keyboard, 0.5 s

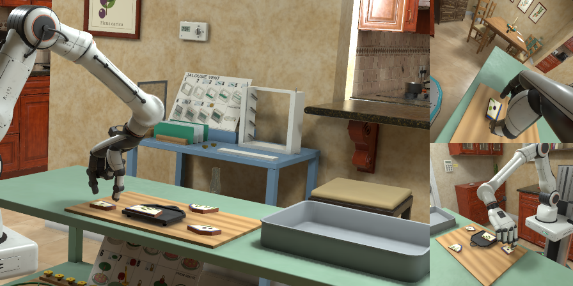R -288 507 2029, -2 100 1, -76 -2 65, 42, tips 22 22 177, 22 110 178, 9 62 104, -14 57 93, -30 56 84. Base. Camera 569, 1 17 99, 100 -6 0

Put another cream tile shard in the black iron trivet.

> f24 w3 thumb -1 -5 1 index -1 6 1 middle 0 0 4 ring 0 0 4 little 0 0 3
